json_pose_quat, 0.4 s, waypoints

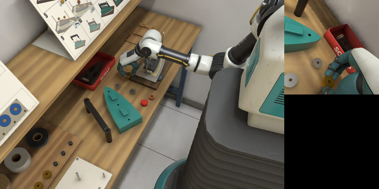R 507 -260 67, -1 -1 -100, 96 29 -1, 18, tips 15 30 124, 24 64 125, 6 64 125, -10 43 56, -22 41 51. Base. Camera 208 559 1035, 17 -59 -79, -96 -28 1
{"arm": {"position": [0.507, -0.260, 0.067], "rotation": [0.000, -0.597, -0.802, 0.005], "gripper": 0.018, "thumb": [0.015, 0.030, 0.124], "index": [0.024, 0.064, 0.125], "middle": [0.006, 0.064, 0.125], "ring": [-0.010, 0.043, 0.056], "little": [-0.022, 0.041, 0.051]}, "base": [0.000, 0.000, 0.000]}

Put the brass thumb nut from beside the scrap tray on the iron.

{"arm": {"position": [0.460, -0.341, 0.087], "rotation": [0.002, -0.443, -0.897, -0.002], "gripper": 0.003, "thumb": [0.016, 0.046, 0.119], "index": [0.022, 0.055, 0.123], "middle": [0.006, 0.057, 0.122], "little": [-0.021, 0.041, 0.051]}}
